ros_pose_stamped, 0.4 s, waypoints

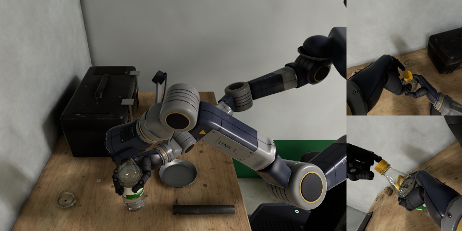R 732 252 111, 20 98 -10, 98 -20 1, 25, tips 15 25 122, 21 69 124, 5 61 124, -13 67 121, -27 82 109. L 725 229 220, 5 -42 -91, -99 -12 0, 28, tips 15 -17 124, 15 -76 125, 6 -44 74, -10 -40 66, -21 -39 60. Camera 617 720 663, -1 -82 -57, -100 1 0
right_pose: {position: {x: 0.7324, y: 0.2516, z: 0.1112}, orientation: {x: -0.573, y: -0.472, z: -0.520, w: 0.423}}
right_gripper: {position: 0.0253}
right_thumb: {thumb_x: 0.0151, thumb_y: 0.0251, thumb_z: 0.1218}
right_index: {index_x: 0.0208, index_y: 0.0693, index_z: 0.1235}
right_middle: {middle_x: 0.0048, middle_y: 0.0613, middle_z: 0.1236}
right_ring: {ring_x: -0.0125, ring_y: 0.0671, ring_z: 0.1207}
right_little: {little_x: -0.0271, little_y: 0.0817, little_z: 0.1087}
left_pose: {position: {x: 0.7251, y: 0.2293, z: 0.2196}, orientation: {x: 0.730, y: -0.648, z: 0.164, w: 0.143}}
left_gripper: {position: 0.0279}
left_thumb: {thumb_x: 0.0150, thumb_y: -0.0171, thumb_z: 0.1242}
left_index: {index_x: 0.0152, index_y: -0.0764, index_z: 0.1251}
left_middle: {middle_x: 0.0062, middle_y: -0.0435, middle_z: 0.0741}
left_ring: {ring_x: -0.0100, ring_y: -0.0398, ring_z: 0.0656}
left_little: {little_x: -0.0211, little_y: -0.0393, little_z: 0.0599}

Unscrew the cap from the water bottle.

right_pose: {position: {x: 0.7320, y: 0.2517, z: 0.1114}, orientation: {x: -0.574, y: -0.470, z: -0.519, w: 0.424}}
right_gripper: {position: 0.0097}
right_thumb: {thumb_x: 0.0201, thumb_y: 0.0564, thumb_z: 0.1126}
right_index: {index_x: 0.0201, index_y: 0.0489, index_z: 0.1187}
right_middle: {middle_x: 0.0049, middle_y: 0.0564, middle_z: 0.1219}
right_ring: {ring_x: -0.0117, ring_y: 0.0617, ring_z: 0.1195}
right_little: {little_x: -0.0277, little_y: 0.0798, little_z: 0.1094}
left_pose: {position: {x: 0.7295, y: 0.2224, z: 0.2207}, orientation: {x: 0.731, y: -0.648, z: 0.162, w: 0.142}}
left_gripper: {position: 0.0211}
left_thumb: {thumb_x: 0.0150, thumb_y: -0.0221, thumb_z: 0.1242}
left_index: {index_x: 0.0152, index_y: -0.0724, index_z: 0.1251}
left_middle: {middle_x: 0.0062, middle_y: -0.0436, middle_z: 0.0742}
left_ring: {ring_x: -0.0101, ring_y: -0.0399, ring_z: 0.0658}
left_little: {little_x: -0.0208, little_y: -0.0393, little_z: 0.0599}
